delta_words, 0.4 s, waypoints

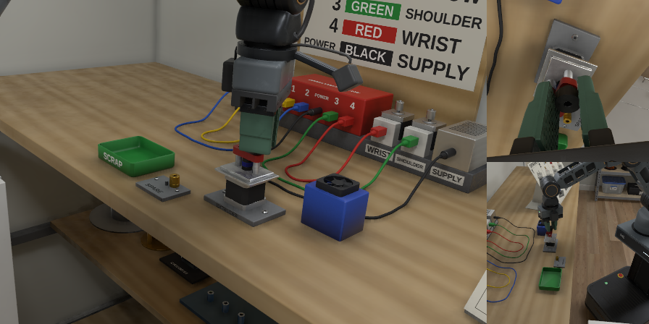R 34 212 632, -1 100 1, -25 1 -97, 21. Camera 1193, 3 36 93, 100 -7 0

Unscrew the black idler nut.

R up 1 ccw 51 tipright 1 close 21
